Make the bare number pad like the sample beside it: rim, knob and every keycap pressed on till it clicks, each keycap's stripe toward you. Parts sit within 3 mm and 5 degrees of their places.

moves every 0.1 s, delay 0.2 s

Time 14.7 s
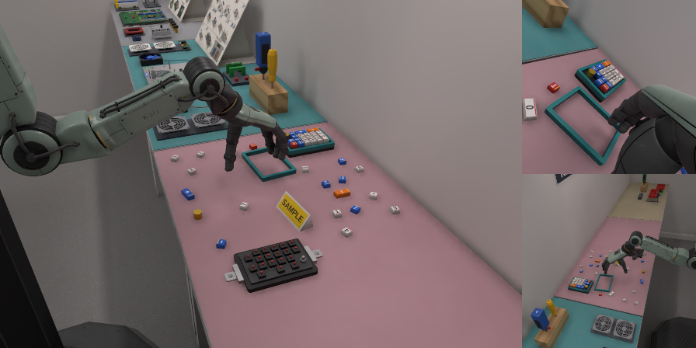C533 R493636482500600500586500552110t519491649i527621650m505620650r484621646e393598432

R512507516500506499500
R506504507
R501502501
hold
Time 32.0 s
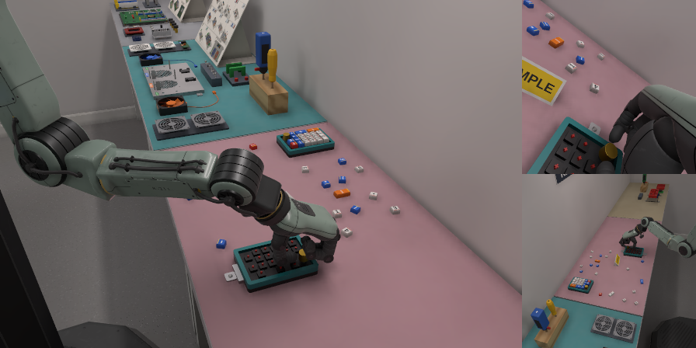C533 R516647400503600501596496528016t522531629i523580631m508552585r487551574e405595414

Rm500500502
hold
R500498500t500497500i499503500
R500492500501500498500t500493501i499507500
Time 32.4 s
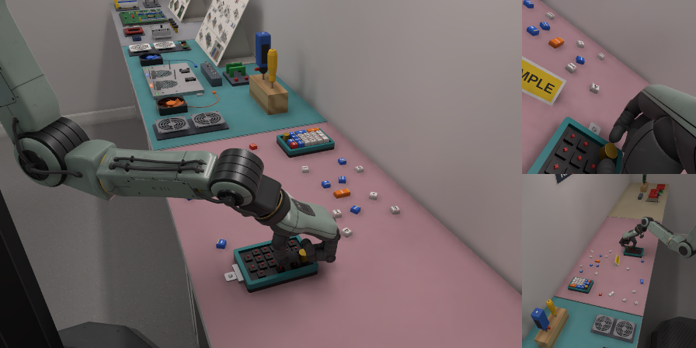C533 R516647400503600501596496528013t522533629i523580631m508552589r487548579e405595414

R500488500501500497500t500490501i499509499
R500488500501500497500t498489505i498510504
R500490501501500497500
R501493501501500497500t499496503i499504504
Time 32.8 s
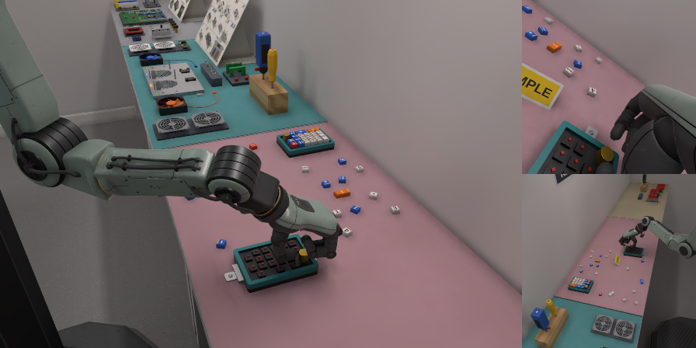C533 R516643400506600502596493528025t522526630i522587630m508552589r487548580e403596414

R502496501
Rt500499500
hold
hold
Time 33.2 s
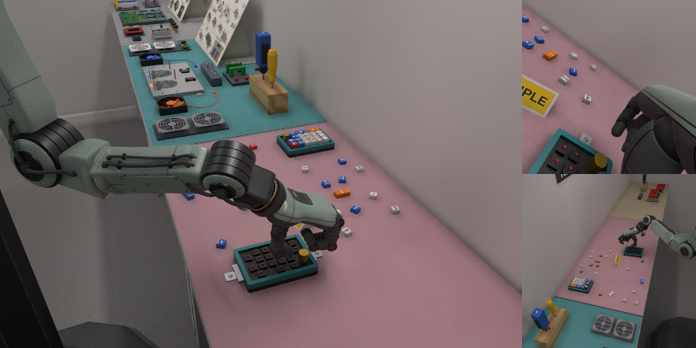C533 R516640401510599503595490528033t521520633i521593635m508552589r487548580e403596414

R507500504
R513500507
R513501506
R509503504
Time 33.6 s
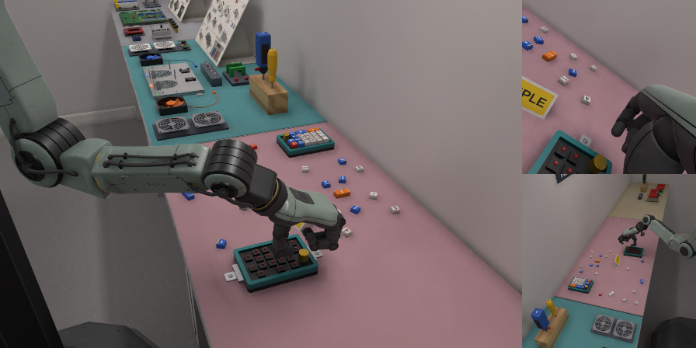C533 R518640402510599503595490528034t520519633i521593635m508552589r487548580e405595414

R504505502
R501505501
R499512500
R499518500t501500501
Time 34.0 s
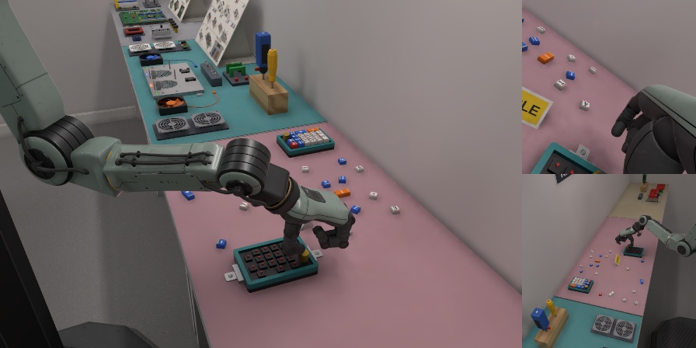C533 R522642403510599503596490528034t520520633i521593635m508552589r487548580e407594414

R500518501
Rt501498504
hold
Rt501497505
